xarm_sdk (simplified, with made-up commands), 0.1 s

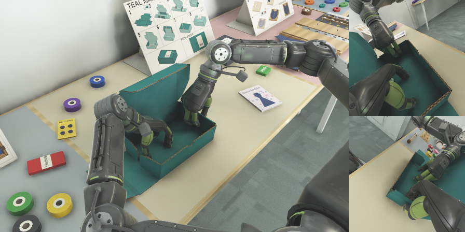R 492 -68 44, 0 -14 -99, -4 99 -14, 3, tips 15 39 123, 19 57 123, 2 57 123, -10 43 56, -22 42 51. L 503 97 18, -15 -3 -99, -5 100 -2, 56, tips 15 -12 125, 24 -83 125, 7 -83 125, -10 -40 66, -21 -39 59. Base. Camera 26 482 669, 56 -52 -65, -67 -74 2
right.set_servo_cartesian([491.6, -67.6, 43.9, -171.7, -0.6, -177.7])
right.set_gripper_position(28)
right.move_thumb(14.6, 38.7, 122.7)
right.move_index(19.0, 56.7, 123.2)
right.move_middle(1.6, 57.1, 122.7)
right.move_ring(-9.9, 43.0, 55.8)
right.move_little(-21.6, 41.6, 50.9)
left.set_servo_cartesian([503.2, 97.4, 18.4, -178.9, -8.8, -177.4])
left.set_gripper_position(499)
left.move_thumb(15.2, -11.5, 124.7)
left.move_index(23.5, -82.7, 125.2)
left.move_middle(6.8, -83.0, 125.2)
left.move_ring(-9.9, -40.1, 66.5)
left.move_little(-21.5, -38.6, 59.2)
base.move(0.0, 0.0, 0.0)

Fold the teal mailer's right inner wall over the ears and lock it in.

right.set_servo_cartesian([494.8, -69.3, 42.9, -178.5, -0.7, -177.9])
right.set_gripper_position(3)
right.move_thumb(21.1, 75.4, 100.3)
right.move_index(19.9, 40.7, 116.0)
right.move_middle(4.7, 42.0, 115.1)
right.move_ring(-10.0, 43.0, 55.4)
right.move_little(-21.2, 41.7, 50.9)
left.set_servo_cartesian([501.2, 98.3, -1.5, -180.1, -10.0, -177.3])
left.set_gripper_position(622)
left.move_thumb(12.1, -7.0, 124.8)
left.move_middle(5.9, -102.0, 127.2)
left.move_ring(-10.0, -40.2, 66.7)
left.move_little(-21.3, -38.6, 59.2)
base.move(0.0, -0.1, 0.0)
